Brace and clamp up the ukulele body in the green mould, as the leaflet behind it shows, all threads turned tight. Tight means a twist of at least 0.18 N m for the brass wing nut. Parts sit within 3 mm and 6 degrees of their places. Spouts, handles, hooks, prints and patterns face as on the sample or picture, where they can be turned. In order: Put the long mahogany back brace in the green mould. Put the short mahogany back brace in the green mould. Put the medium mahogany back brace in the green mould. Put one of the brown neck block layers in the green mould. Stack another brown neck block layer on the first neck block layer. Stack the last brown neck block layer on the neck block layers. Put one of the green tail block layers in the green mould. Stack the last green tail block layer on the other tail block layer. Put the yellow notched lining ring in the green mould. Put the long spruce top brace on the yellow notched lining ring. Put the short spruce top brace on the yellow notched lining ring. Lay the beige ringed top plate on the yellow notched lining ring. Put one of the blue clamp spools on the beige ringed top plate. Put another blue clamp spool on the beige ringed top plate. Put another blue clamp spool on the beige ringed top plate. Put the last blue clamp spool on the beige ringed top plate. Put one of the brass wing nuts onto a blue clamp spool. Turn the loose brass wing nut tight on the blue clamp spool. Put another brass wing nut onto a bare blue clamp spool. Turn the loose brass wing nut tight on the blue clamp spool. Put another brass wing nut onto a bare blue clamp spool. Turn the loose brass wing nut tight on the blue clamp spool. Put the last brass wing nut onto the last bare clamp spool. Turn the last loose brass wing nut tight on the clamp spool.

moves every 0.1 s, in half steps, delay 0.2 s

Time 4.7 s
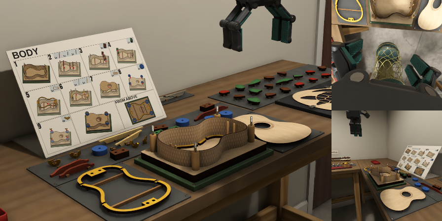C519 R546558515500600499587500549112e645432522

hold
B502500504
B509500516
B517500532
R494504504 B524501546
R493504501 B530502558
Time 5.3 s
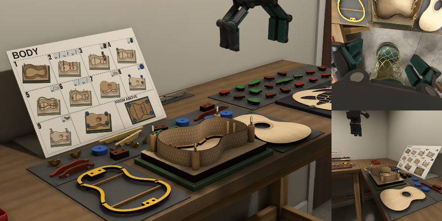C519 R543558514499600500586501552112e643432523

B535502567
B538502569
R498500499 B538502570
B535502567
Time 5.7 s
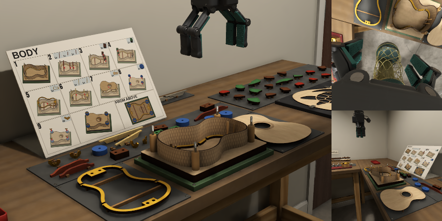C519 R520558505500600499575500566112e619432531

R502498496 B532502561
B526501548
B519501534
R505498503 B511501519
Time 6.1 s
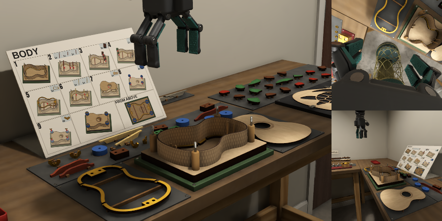C519 R498559491500600500561500579112e590432536

hold
R504498500
hold
hold
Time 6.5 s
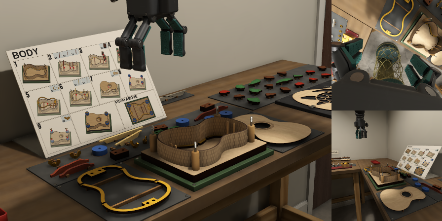C519 R494558488500600500557500582112e580432537

hold
R502488505500502500500
R506478516500506500460
R512488550500518500460
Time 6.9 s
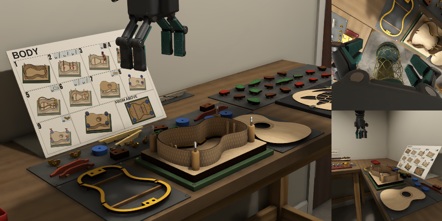C519 R494558488500600499557500582112e580432537

R520508585500528500460
R524524604500536500460e535494534
R527534610500538500460e528498535
R527540610500538500460e522498528
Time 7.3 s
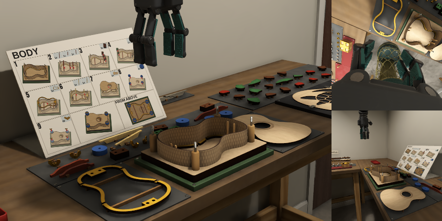C519 R497557501500600499569501572065e586430540

R527544610500540500478e517500524
R525546610503540499500e513504524
R525544610503538499500
R525548611503538499500
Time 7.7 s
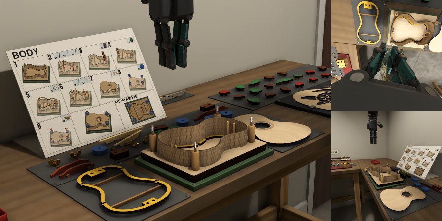C519 R503566525500600498587501549015e592430548

R525548610502538501500
R524548607502538501500e497514530
R524548607501538498500
R525550611501538498500
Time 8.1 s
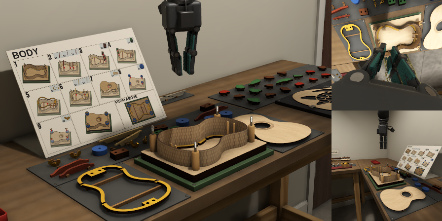C519 R508577549500600499598501522015e593432553

R525552611502538501500
R524550609502538501500e487524536
R524550607503538499500e486528540
R524552607503538499500e484532539
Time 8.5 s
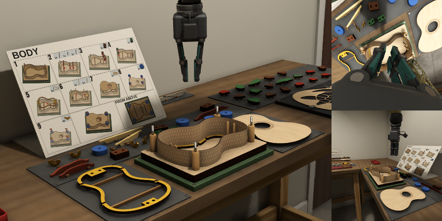C519 R514588573500600499600500494015e591437562

R524554607502538501500e484534543
R523552606502536501500e486536544
R523552606503536499500e485542546
R523554606503538499500
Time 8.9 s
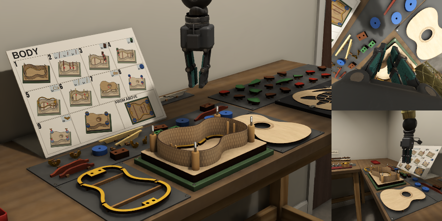C519 R520599596500600499594500466015e589444572

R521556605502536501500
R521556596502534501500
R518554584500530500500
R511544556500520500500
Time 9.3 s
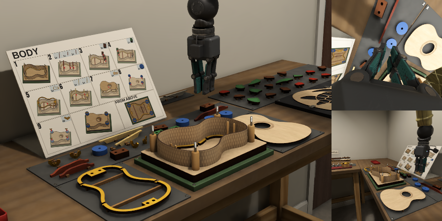C519 R525611619500600499581500442015e586454583

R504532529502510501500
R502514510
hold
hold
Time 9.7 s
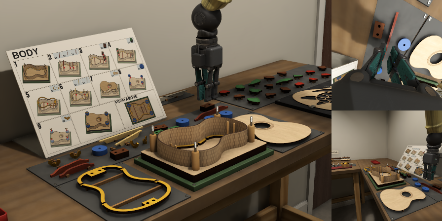C519 R528620630500600499573499431015e584462591

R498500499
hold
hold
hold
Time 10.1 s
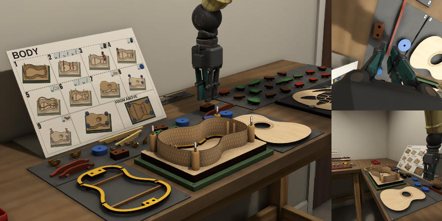C519 R528620630500600500573500432015e584462591

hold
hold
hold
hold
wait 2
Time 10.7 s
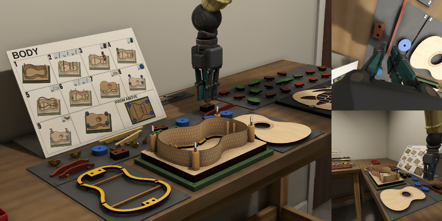C519 R528620630500600500573500432015e584463591

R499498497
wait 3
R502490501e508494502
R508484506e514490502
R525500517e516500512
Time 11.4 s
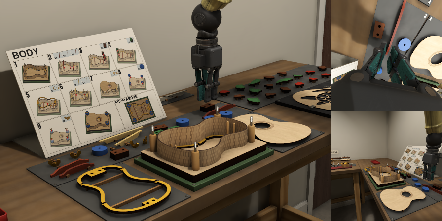C519 R528620630500600500573500432015e583462591

R540526523501502498500e514516522
R531536519
R516530512
R504514502
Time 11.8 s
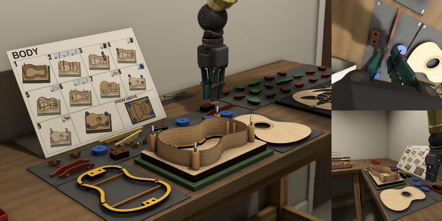C519 R533622634500600500572500431015e587463593

hold
hold
hold
hold
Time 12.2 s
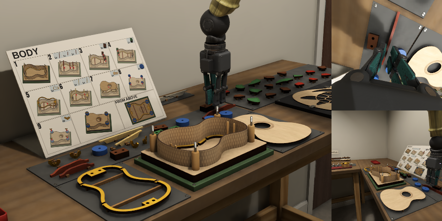C519 R534624634500600500572500431015e586465595

R500500500
hold
hold
hold
hold
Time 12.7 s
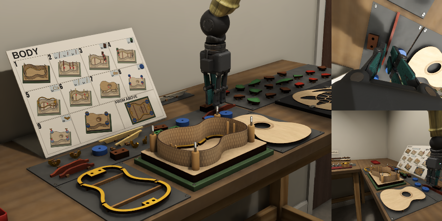C519 R534624634500600500572500431015e586465595

hold
R500506500
R500512500
R500522500
R500526500
R500524500
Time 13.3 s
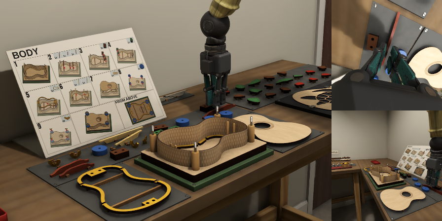C519 R534626634500600500572500431015e586466596

R500516500
R501508498
hold
hold
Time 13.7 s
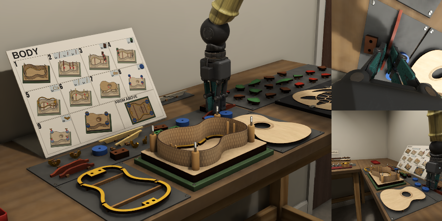C519 R534631635501600500572500431015e583470597

R500498500500500500485
hold
hold
hold
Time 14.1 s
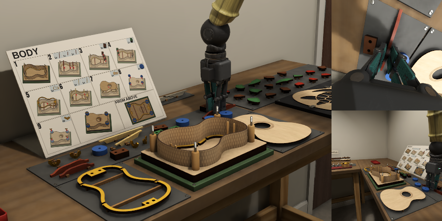C519 R535631635500600500572500431009e583470597

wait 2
R499486497
R499468493502498501500
R495446473502488501500
R490432447501476503500e528446469
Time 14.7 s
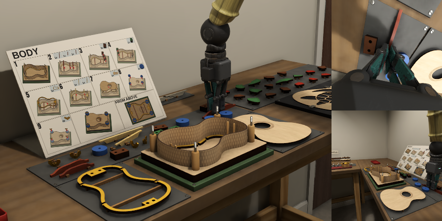C519 R535630635500600500572500431006e584469597

R481434418501464503500e527444462
R477450398501454503500
R475466390500450504500
R473472385500448504500
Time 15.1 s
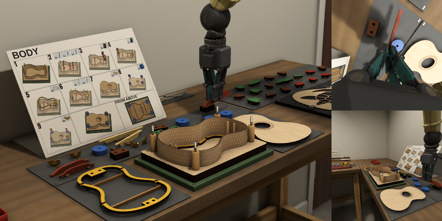C519 R532618624498600501583502444006e588458590

R474478383498446504500e504474473
R474482382498446504500e503482479
R474486383497446505500e500486482
R474488383496446505500
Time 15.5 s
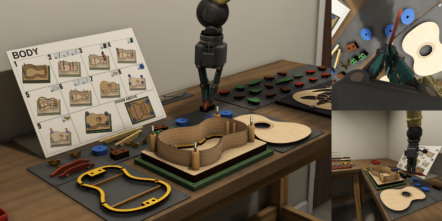C519 R526611600495600501598505479006e588450580

R472490382496446505500
R472492382496446505500
R473494381496446505500e485506495
R474496383496446505500
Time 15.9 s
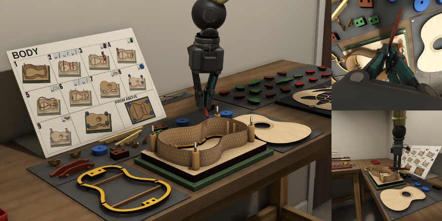C519 R521608575492600497598508519006e586447574

R475504390494450504500
R477512405495456502500
R485520438495472502500
R492524470497486501500
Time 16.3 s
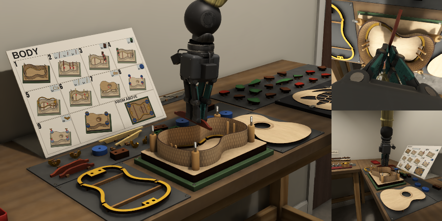C519 R515608550492599491582512555006e581448571

R498518490
hold
R500500500
hold
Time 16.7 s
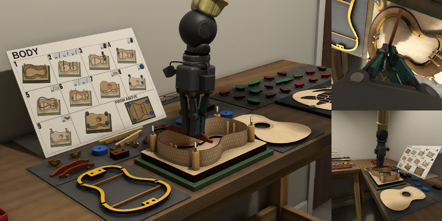C519 R513612541493599489574513566006e575451570

hold
hold
hold
hold
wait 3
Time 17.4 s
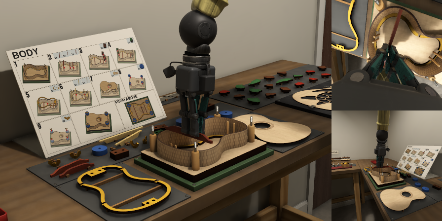C519 R513612541493599489574513566006e575451570

R500502500
R498506499
R497508501
R497510501
R497510501
R497510501
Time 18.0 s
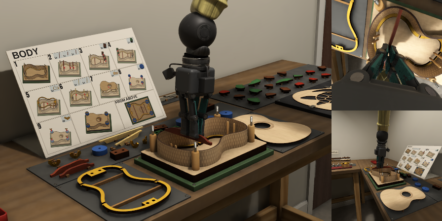C519 R513613541493599488574513566006e574452570

R497510501e495508506
R500510500
R500510500
R500510500
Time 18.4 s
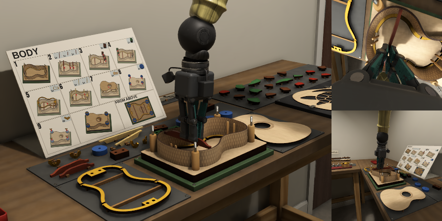C519 R512616541492599489574513566006e572453570

R498512499
R498512499502500501500
R500512500
R500510500
